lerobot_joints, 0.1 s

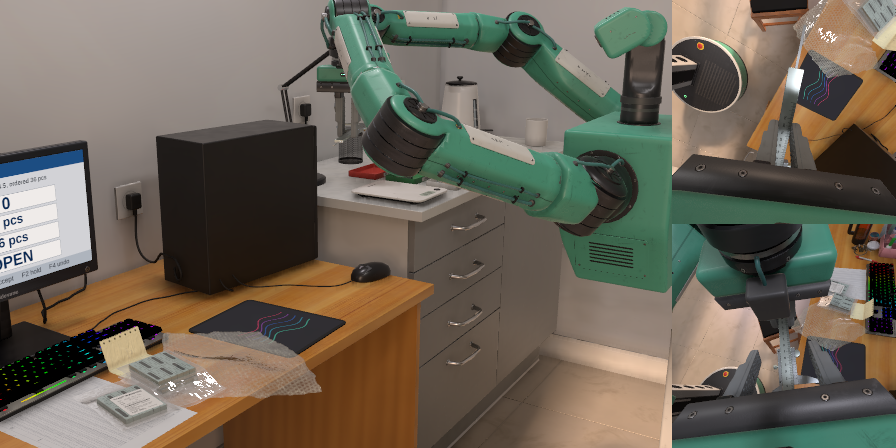R joints 131 -12 -113 53 -2 68 -62, 525 293 459, -27 65 -71, 92 39 1, 60. L joints 127 59 -92 99 115 -116 -25, 498 361 421, 0 0 -100, 94 34 1, 15. Torso joints 517. Camera -340 1638 652, 54 -80 -26, -83 -56 0
{"right_j1.pos": 130.9, "right_j2.pos": -11.8, "right_j3.pos": -112.7, "right_j4.pos": 53.2, "right_j5.pos": -2.2, "right_j6.pos": 68.1, "right_j7.pos": -61.9, "right_grip.pos": 55, "left_j1.pos": 127.4, "left_j2.pos": 58.6, "left_j3.pos": -92.0, "left_j4.pos": 98.8, "left_j5.pos": 114.8, "left_j6.pos": -115.8, "left_j7.pos": -24.8, "left_grip.pos": 14, "t1.pos": 516.7}

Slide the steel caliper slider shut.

{"right_j1.pos": 130.9, "right_j2.pos": -11.3, "right_j3.pos": -112.6, "right_j4.pos": 55.3, "right_j5.pos": -1.7, "right_j6.pos": 64.7, "right_j7.pos": -60.2, "right_grip.pos": 55, "left_j1.pos": 127.4, "left_j2.pos": 58.5, "left_j3.pos": -91.9, "left_j4.pos": 98.6, "left_j5.pos": 114.8, "left_j6.pos": -115.8, "left_j7.pos": -24.8, "left_grip.pos": 0, "t1.pos": 516.8}
